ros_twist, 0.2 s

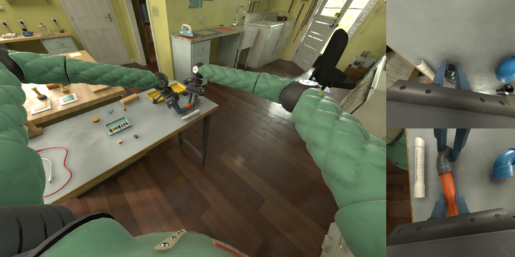R 830 172 19, -35 17 -92, 44 90 0, 24. L 748 232 20, 13 -37 -92, 95 32 0, 24. Camera 144 21 507, 69 14 -71, 20 -98 0

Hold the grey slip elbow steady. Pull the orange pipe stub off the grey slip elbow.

right_twist: {linear: {x: 0.017, y: -0.007, z: 0.000}, angular: {x: 0.00, y: 0.00, z: 0.00}}
right_gripper: {position: 0.000}
left_twist: {linear: {x: 0.000, y: 0.000, z: 0.000}, angular: {x: 0.00, y: 0.00, z: 0.00}}
left_gripper: {position: 0.000}
